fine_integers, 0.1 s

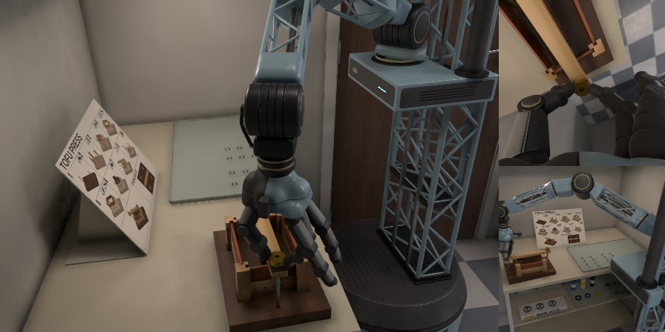R 614 678 164, 0 0 -100, -84 54 0, 23, tips 0 -25 175, 30 100 174, 0 22 177, -30 103 173. Camera 751 1290 687, -13 -87 -48, -98 18 -4
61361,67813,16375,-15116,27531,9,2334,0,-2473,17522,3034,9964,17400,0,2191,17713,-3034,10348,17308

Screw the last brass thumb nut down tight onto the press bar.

61348,67840,16441,-9456,29952,2,871,0,-690,16894,3034,9464,17600,0,-489,16605,-3034,10748,16996
